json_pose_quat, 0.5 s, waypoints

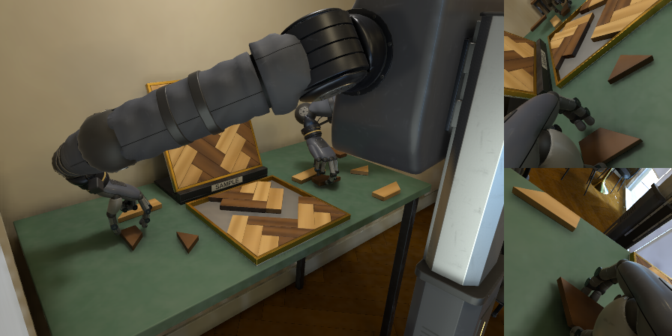R 404 -286 827, 0 0 -100, -97 23 0, 39, tips 15 19 124, 23 73 125, 6 73 125, -10 40 61, -21 39 55. L 538 337 838, 0 0 -100, 8 100 0, 50, tips 15 -14 124, 24 -79 125, 7 -80 125, -10 -40 66, -21 -39 60. Base. Camera -254 657 1339, 67 -63 -39, -68 -73 1
{"right": {"position": [0.404, -0.286, 0.827], "rotation": [0.002, -0.622, 0.783, -0.001], "gripper": 0.039, "thumb": [0.015, 0.019, 0.124], "index": [0.023, 0.073, 0.125], "middle": [0.006, 0.073, 0.125], "ring": [-0.010, 0.040, 0.061], "little": [-0.021, 0.039, 0.055]}, "left": {"position": [0.538, 0.337, 0.838], "rotation": [0.001, -0.038, -0.999, -0.002], "gripper": 0.050, "thumb": [0.015, -0.014, 0.124], "index": [0.024, -0.079, 0.125], "middle": [0.007, -0.080, 0.125], "ring": [-0.010, -0.040, 0.066], "little": [-0.021, -0.039, 0.060]}, "base": [0.000, 0.000, 0.000]}

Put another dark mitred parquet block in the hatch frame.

{"right": {"position": [0.404, -0.213, 0.870], "rotation": [0.002, -0.490, 0.872, -0.002], "gripper": 0.024, "thumb": [0.016, 0.034, 0.121], "index": [0.023, 0.065, 0.123], "middle": [0.006, 0.067, 0.123], "ring": [-0.010, 0.040, 0.059], "little": [-0.021, 0.040, 0.052]}, "left": {"position": [0.537, 0.338, 0.838], "rotation": [0.000, -0.042, -0.999, 0.001], "gripper": 0.051}, "base": [0.001, 0.000, 0.000]}
